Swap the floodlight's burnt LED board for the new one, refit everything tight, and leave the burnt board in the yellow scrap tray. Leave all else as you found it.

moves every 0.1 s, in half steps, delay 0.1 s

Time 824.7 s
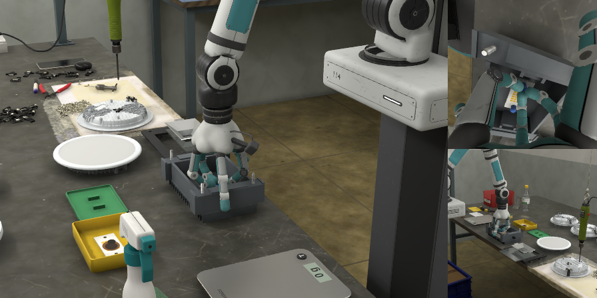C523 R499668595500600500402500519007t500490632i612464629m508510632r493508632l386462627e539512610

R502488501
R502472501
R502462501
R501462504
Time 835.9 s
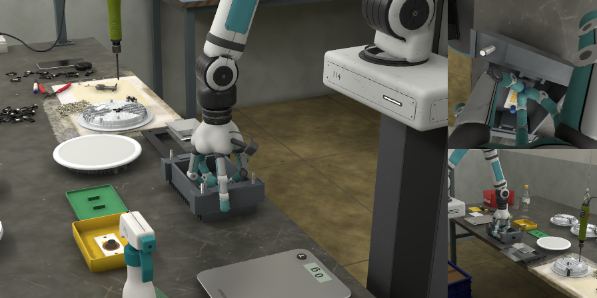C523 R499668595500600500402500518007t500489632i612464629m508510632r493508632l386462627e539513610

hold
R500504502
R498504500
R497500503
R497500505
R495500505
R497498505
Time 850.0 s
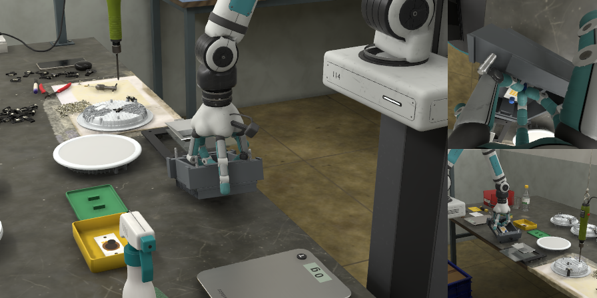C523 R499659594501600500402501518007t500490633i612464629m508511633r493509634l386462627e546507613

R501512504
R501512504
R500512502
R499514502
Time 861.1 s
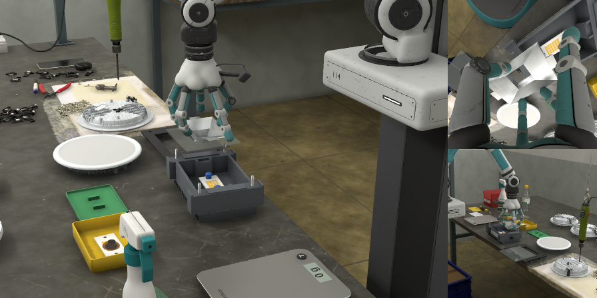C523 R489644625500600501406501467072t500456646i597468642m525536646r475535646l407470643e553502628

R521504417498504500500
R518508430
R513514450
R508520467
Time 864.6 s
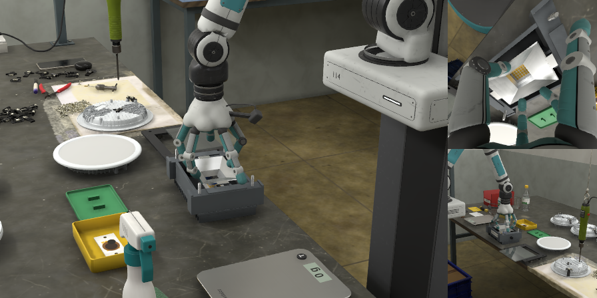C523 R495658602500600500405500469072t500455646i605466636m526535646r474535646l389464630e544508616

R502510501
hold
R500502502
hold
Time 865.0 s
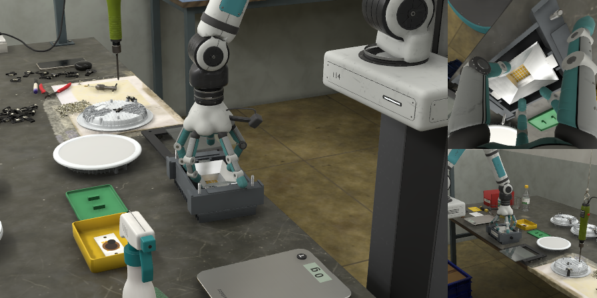C523 R495660602500600500405500469072t500455646i608465634m526535646r474535646l390464630e543509616

hold
Rt500502500m500499500r500499500
Rt500501500i501500500m499500500r500500501
Rt500499501m500501501
Rm501501500r499501500
Rt500498501i499500500m501501500r499502500
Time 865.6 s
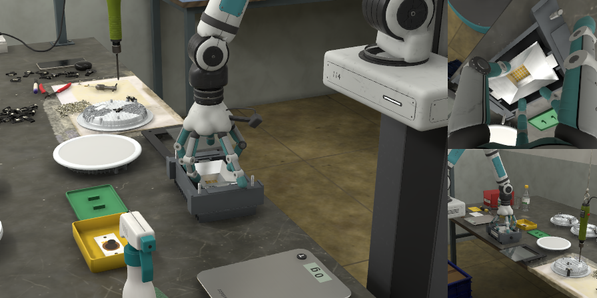C523 R495660602500600500405500469072t500454646i608465634m525535646r474535647l390464630e543509616

Rt500497501i498500502m502502500r498502500
Rt500493500m504505500r496505500
Ri502499498m504506500r496506500l499500500
Ri505499496m504505500r496505500l498500499
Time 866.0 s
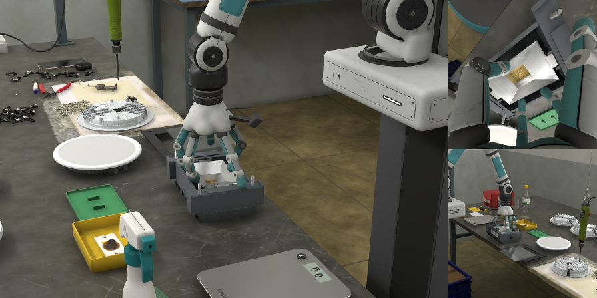C523 R494660602500600500405500469075t500453647i607465634m527537646r473536646l390464630e543509616

Rt500499500i505498495m501501500r499502500
R500490500t500502500i504499496r501500500
R500474500t500503500i502499498
R500466502
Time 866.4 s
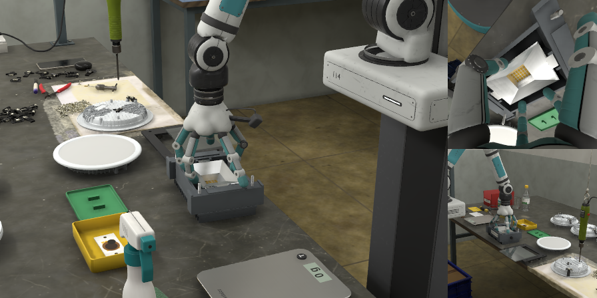C523 R495660602500600500405500469086t500448646i611464631m530541646r470541646l388464629e543508616

R503468503r500499500
R502478501
hold
hold
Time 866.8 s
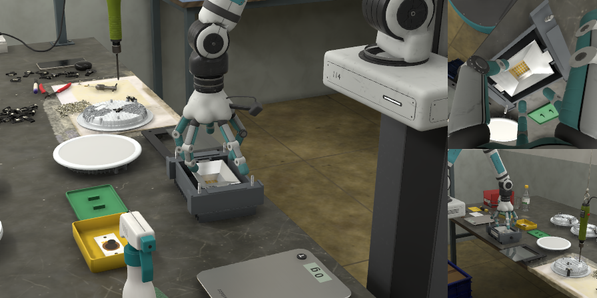C523 R495653602500600500405500469084t500450646i613463629m530541646r471540646l388464629e548505617

hold
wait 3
R500498502
hold
R500496502t500497500m502503500r498503500
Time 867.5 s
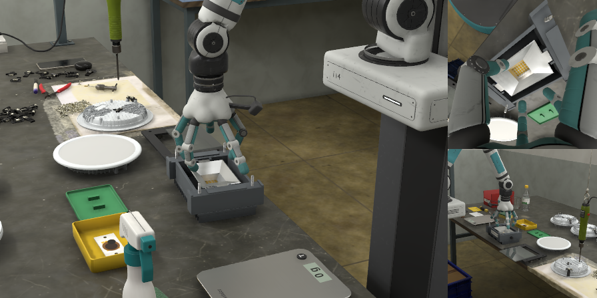C523 R495653601500600500405500469084t500450646i613463629m530541646r471540646l388464629e548505617

R502488501t500493500m504505500r496506500
R501482506t500490500m505508500r494508500
R500482516t500489500m506509500r493509500
R498484533500498500500t500489500m507510500r493510500
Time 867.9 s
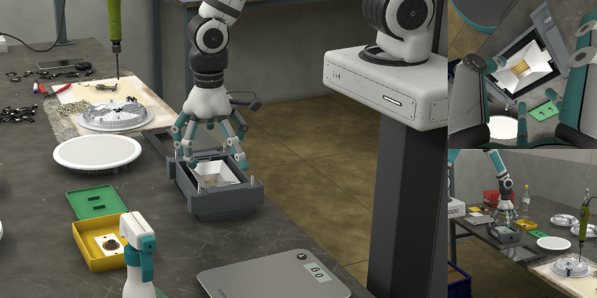C523 R495651602500600500405500469099t500442647i613463629m534546647r466546646l388464629e550504618

R496488552t500489500m507510500r493510500
R494490569500498500500t500489500m507509500r493510500
R492494584500498500500t500489500m507509500r493509500
R490496595500498500500t500489500m507509500r493509500
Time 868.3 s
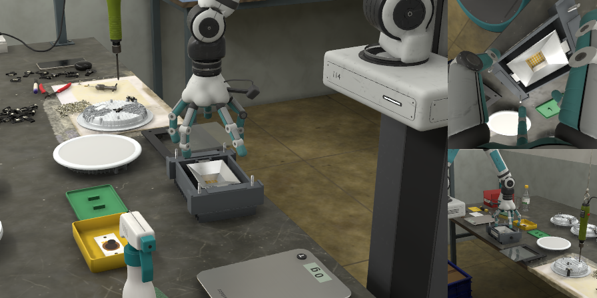C523 R493648615500600500405500467128t500428647i613463629m542558647r458558647l388464629e551503623

R491498599500496500500t500489500m507509500r494509500
R491498601t500489500m507509500r494509500
R490498601502498501500t500491500m505508500r495508500
R490498601502496501500
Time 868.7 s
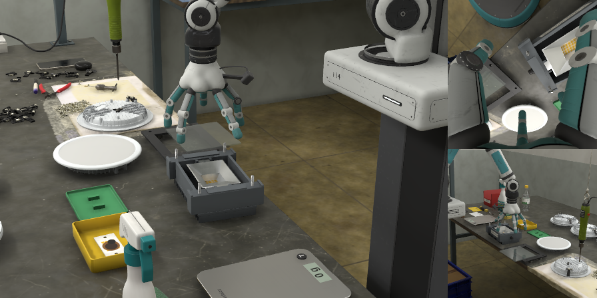C523 R491648636500600499406500465157t500414647i613463629m551570647r449570647l388464629e550503631

R491500601502496500500
R491500599502498500500
R491500597502498500500
R493508588
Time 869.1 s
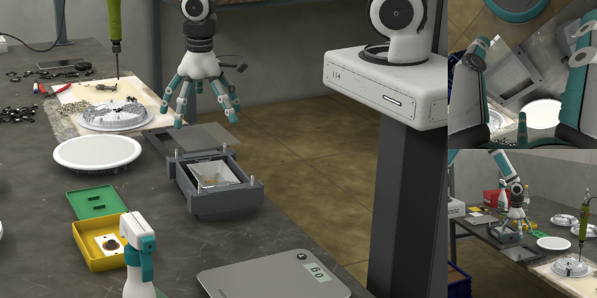C523 R488648658500600499407500463158t500410647i613463629m553573647r447573647l388464629e548505641

R495524573502498500500
R495536555502498501500
R496542534500498502500
R500540516
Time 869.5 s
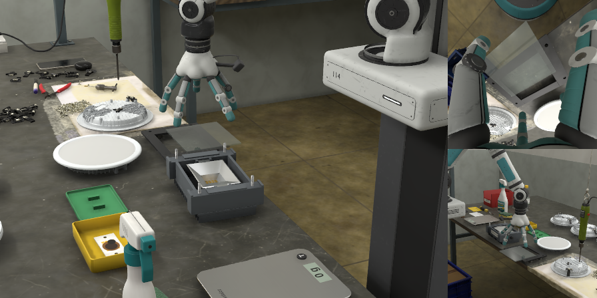C523 R487654673500600500408500462158t500410647i613463629m553573647r447573647l388464629e544509649

R501532506
R502522501502498500500
hold
hold
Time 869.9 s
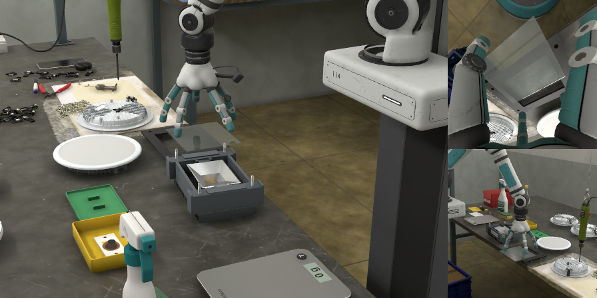C523 R487661675500600500408500460158t500410647i613463629m553573647r447573647l388464629e539514652

hold
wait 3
R501498498
hold
hold
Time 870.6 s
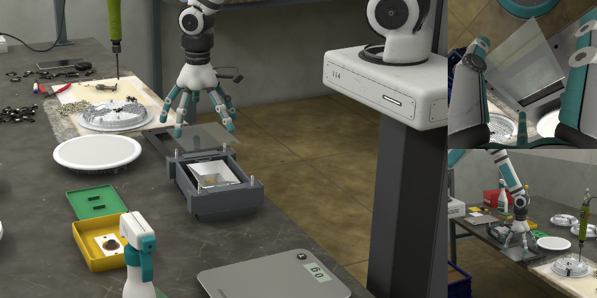C523 R487661674500600500408500460158t500410647i613463629m553573647r447573647l388464629e539514652

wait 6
R502516500
R502534500
R502538500
R502532500
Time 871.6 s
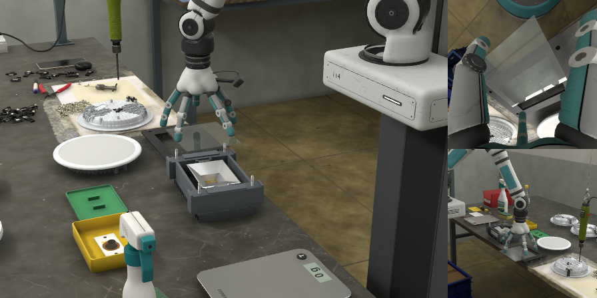C523 R487665674500600500408500460158t500410647i613463629m553573647r447573647l388464629e536516653

R502524500
R502516500
R502508500
hold
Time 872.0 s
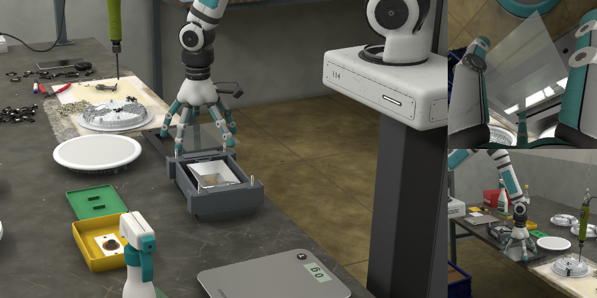C523 R487671674500600500408500460158t500410647i613463629m553573647r447573647l388464629e533520654

hold
Rt500502500m499498500r501498500
Rt500505500m497495500r503495500
Rt500508500m495493500r505493500
Rt500510500m495492500r505492500
Rt500502501i499500501m500500501r500500501l500500501
Rt500506503i496502504m499497502r502497502l502501502
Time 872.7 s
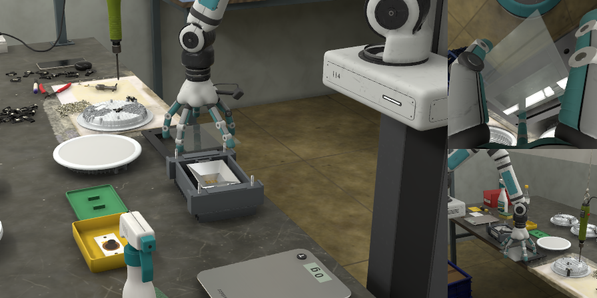C523 R487671674500600500408500460153t500415646i613463629m549568647r451568647l388464629e533520654

Rt500510504i494502505m496494504r504494504l506502505
Rt500509503i494502505r504493503l506502505
R502500500t500511502i494502505m495492502r505491502l506502505
Ri494502505l506502505
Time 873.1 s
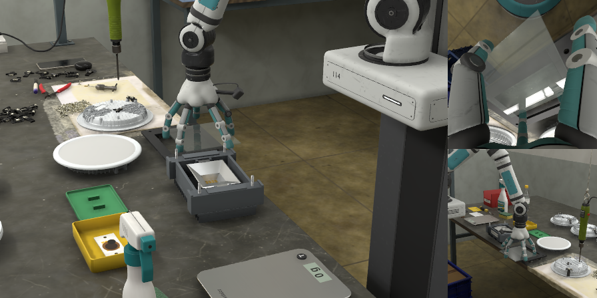C523 R487671674500600500408500460152t500416648i608465633m549568648r451568648l391465632e533520654

Ri494502505m496492501r504492501l506502505
Ri502499498l498499498
Ri502499498l498499498
Rl498499498
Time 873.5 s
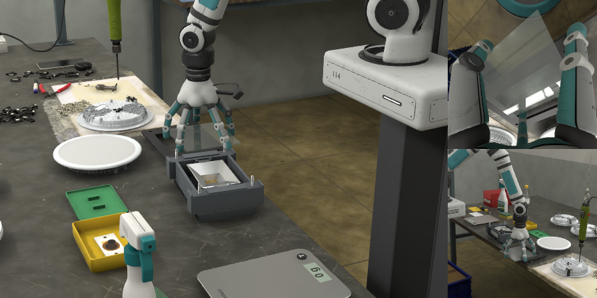C523 R487671674500600500408500460151t500416647i602467638m548568648r452567647l397467637e533520654

Rl498499498
Ri502499498l497499498
Rl497499497
Ri503500498
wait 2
Ri502499498l496499497
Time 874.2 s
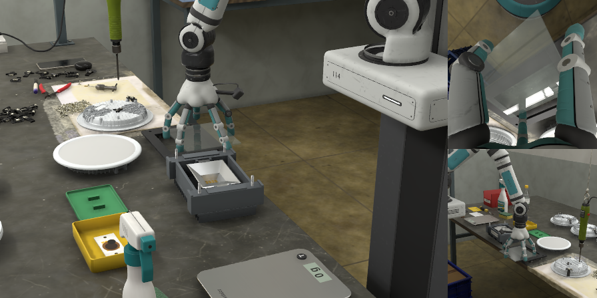C523 R487671674501600500408500460151t500416647i601467639m548568647r452567647l392465633e533520654

Rl496499497
hold
Ri502499498
R502496500i509497493
R502478500
R502456500
R503434495500502502500i508497492
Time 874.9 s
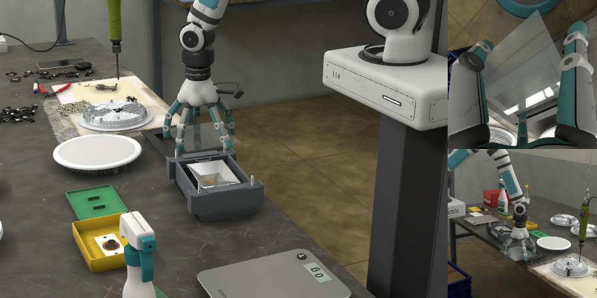C523 R487670674500600500408500460151t500416647i605466636m548568647r452567647l388464630e534519654

R503420487i508497492
R505424468500502500500
R508438449500504500500
R509462428
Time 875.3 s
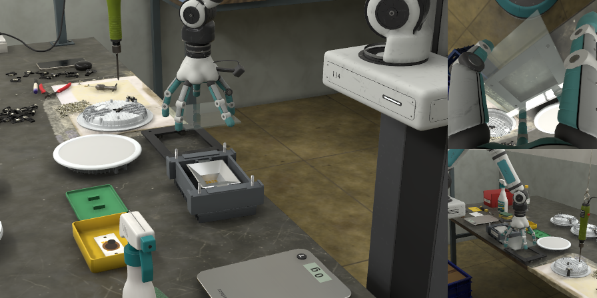C523 R487656672499600500408500461151t500416647i611464631m548568647r452567647l388464630e543509649

R509480411500502498500
R511492401500502498500
R510496399498504500500
R512498398498504500500
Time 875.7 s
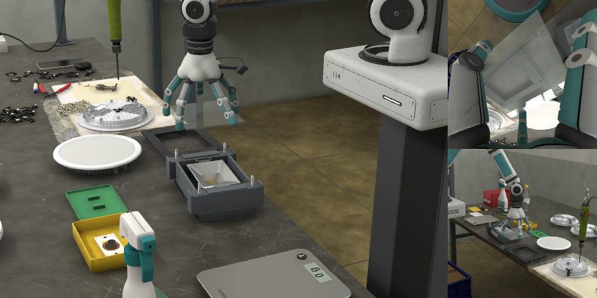C523 R489649652500600501407500464151t500416647i613463629m548568647r452567647l388464630e548505639

R512498396
R512498396498502500500
R512498398498504500500
R511498401
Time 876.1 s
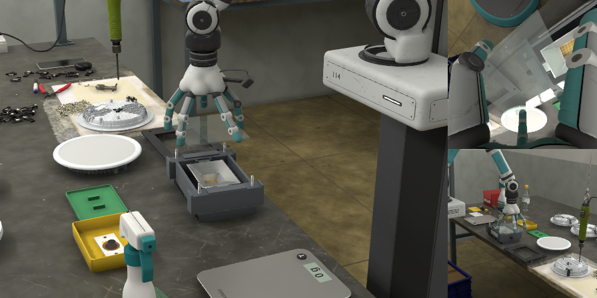C523 R491649629500600501406500466150t500416647i613463629m548568647r452567647l388464630e550503629

R512500405498502500500
R509504418498502500500
R506506433
R506508455498502499500
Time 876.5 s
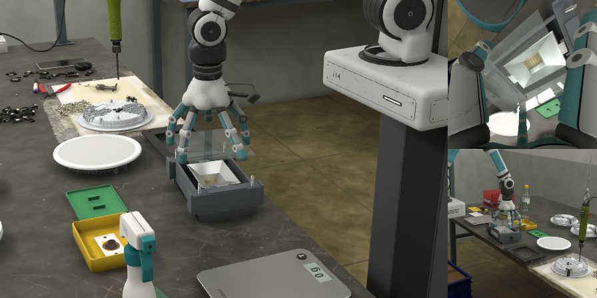C523 R494650608499600501405500468150t500416647i613463629m548568647r452567647l388464630e550503620

R504514474
R502520489
R501524498
R502524501
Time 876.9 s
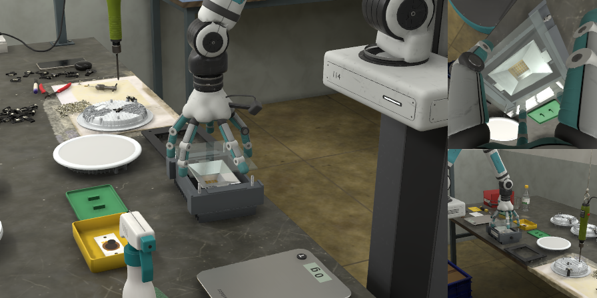C523 R494654601500600500405500469150t500416647i613463629m548568647r452567647l388464630e548505617

R500518502
R500508502
hold
hold
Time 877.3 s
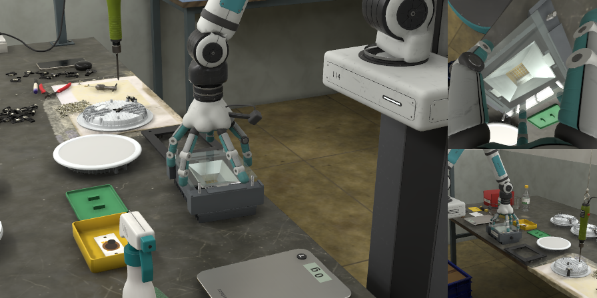C523 R494658601500600500405500469150t500416647i613463629m548568647r452567647l388464630e544508616

hold
hold
R501498504
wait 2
R500496502
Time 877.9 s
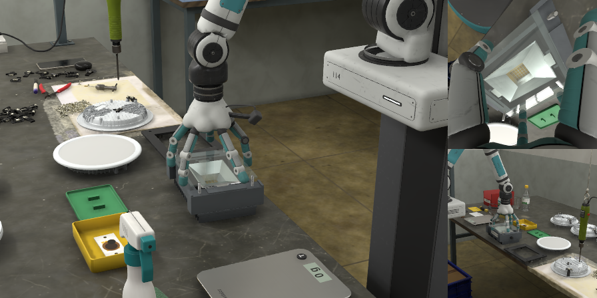C523 R494658601500600500405500469150t500416647i613463628m548568647r452567647l388464630e544508616

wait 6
R502502501
R502508500
R500508500
R500506502
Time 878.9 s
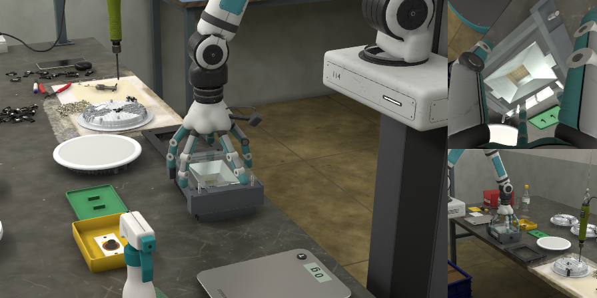C523 R494659601500600500405500469150t500416647i614463628m548568647r452567647l388464630e544508616

R500504502
R500504502
hold
hold
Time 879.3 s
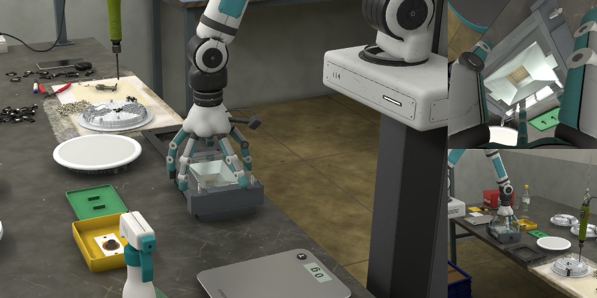C523 R494661601500600500405500469150t500416647i614463628m548567647r452567647l388464630e542509615

Rt500497500i503500497m505506499r495506499l501500500
Rt500474488i501500499m512517491r488517491l503501502
Rt500468482m515520488r485520488
R502500501t500472481m515520486r485520486
Rm511514488r489514488
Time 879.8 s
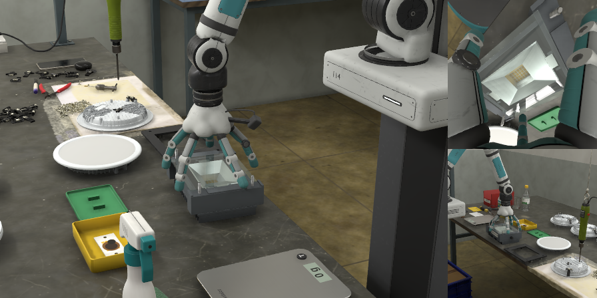C523 R494661601500600500405500469158t500394638i613463629m558581641r442581641l391465631e542509615

hold
Rt500499499
hold
hold
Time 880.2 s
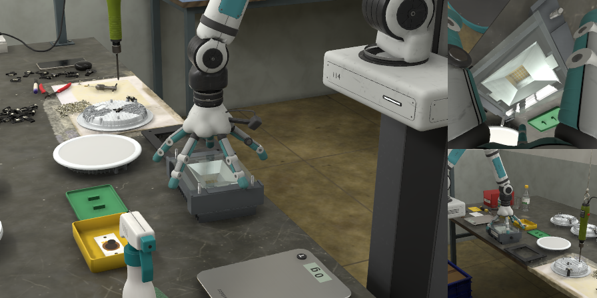C523 R494661601500600500405500469158t500381627i613463629m568595630r432594630l391465631e542509615

R500484502
R500468502
R500456502
R503454503500502500500
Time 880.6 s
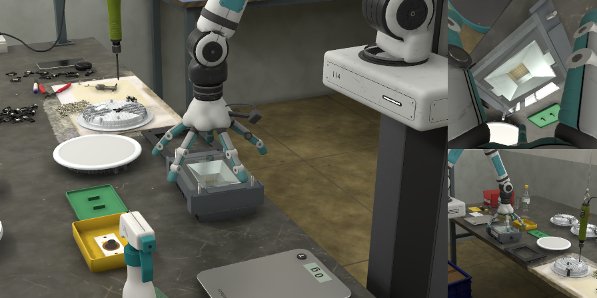C523 R494656601500600500405500469158t500381627i613463629m569595629r432594630l391465631e545507616

R499462513500508500500
R494476526500514500500
R488484544500524500500
R486490561500532500500
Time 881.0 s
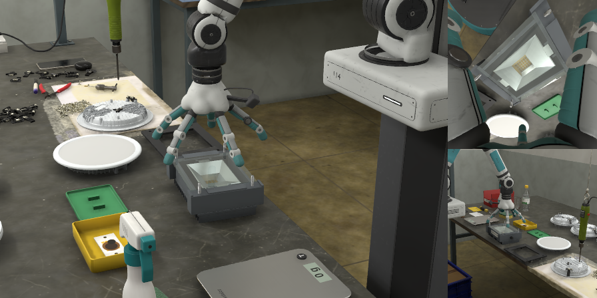C523 R493649605500600500403500477158t500381627i613463629m569595629r432594630l391465631e550504619

R482494580500540500500
R477496594500548500500
R475498599502552500500
R475498599502552500500
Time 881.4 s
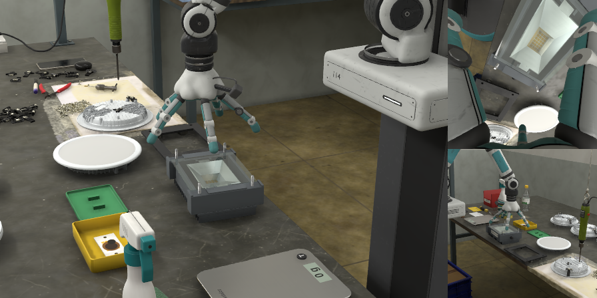C523 R489648620500600499400500505158t500381627i613463629m569595629r432594630l391465631e549504626

R477498600500550500500
R475498601500550502500
R477498600502550501500
R476498598502552500500
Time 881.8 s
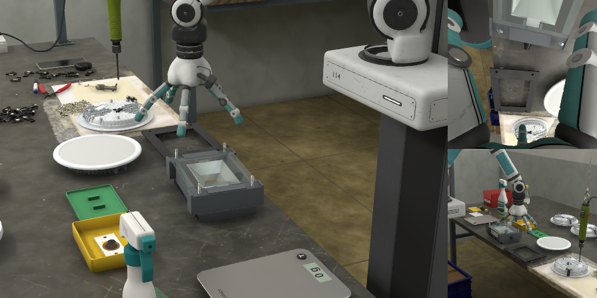C523 R483648645500600499412500547158t500381627i613463629m569595629r432594630l391465631e546506635

R476500596502550500500
R477506594502548500500
R480518581502544501500
R485530565500540502500
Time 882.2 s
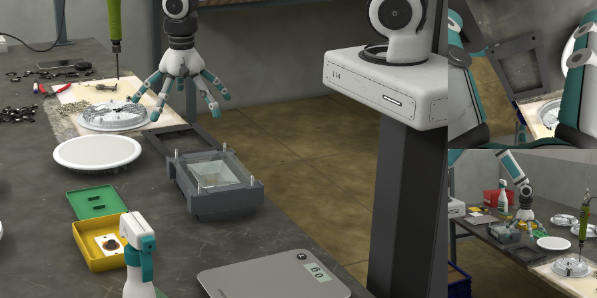C523 R478649664500600500433500574158t500381627i613463629m569595629r432594630l391465631e542510645

R490538546500534500500
R494540528502526500500
R497536513502520501500
R499528504500514502500
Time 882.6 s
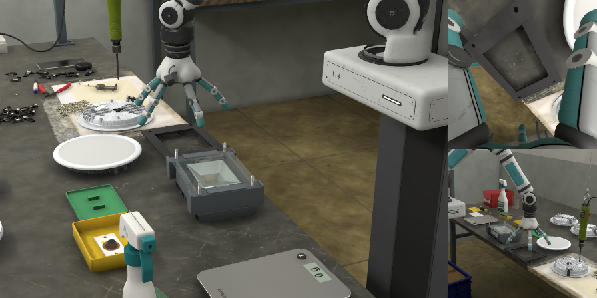C523 R475658675501600500456500590158t500381627i613463629m569595629r432594630l391465631e536516651

R502514500500508502500
hold
hold
hold
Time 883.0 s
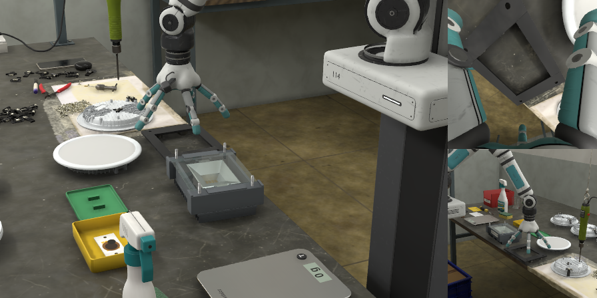C523 R475661675500600500461500592158t500381627i613463629m569595629r432594630l391465631e534518652

hold
hold
hold
R501498498
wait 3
Rt500503503i500500499l512504509
Ri488504510l518506512
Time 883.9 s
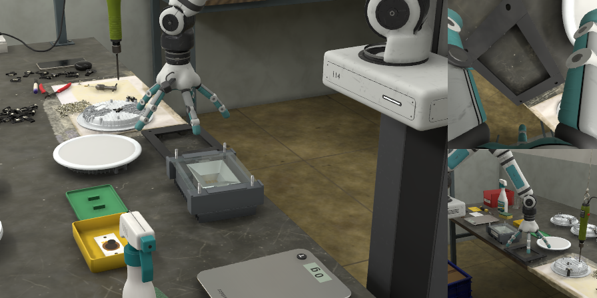C523 R475661675500600500461500592158t500381627i613463629m569595629r432594630l391465631e534518652

Ri487504510l516505511
Ri492503507
hold
hold
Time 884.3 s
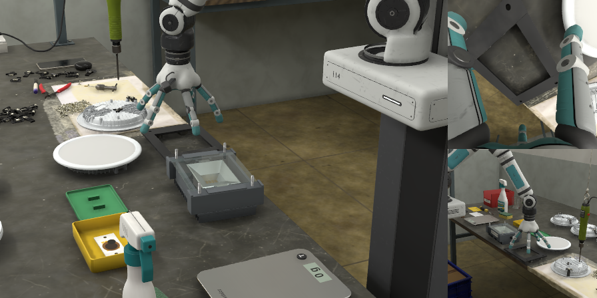C523 R475661675500600500461500592158t500384630i600468640m569595629r432594630l407470643e534518652

Ri501499499
hold
hold
R504518501i503499498
R503538503
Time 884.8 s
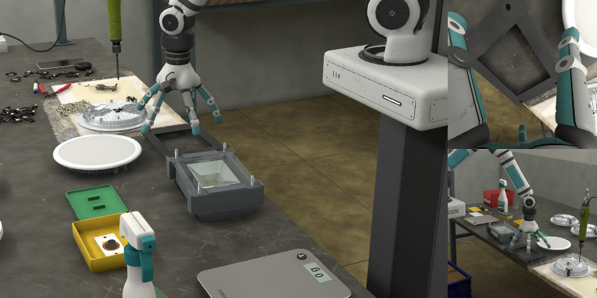C523 R475661675500600500461500592158t500384630i596468642m569595629r432594630l409470644e534518652

R502542501i503499498
R502536500i501500499
R502528500500500500500
R502520500
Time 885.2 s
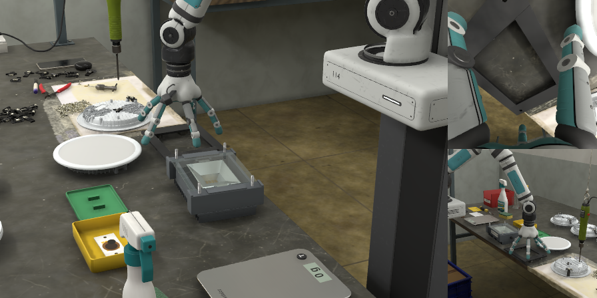C523 R475669675500600500461500592158t500384630i599468641m569595629r432594630l409470644e529523654

R502508500i504499497
hold
hold
hold
hold
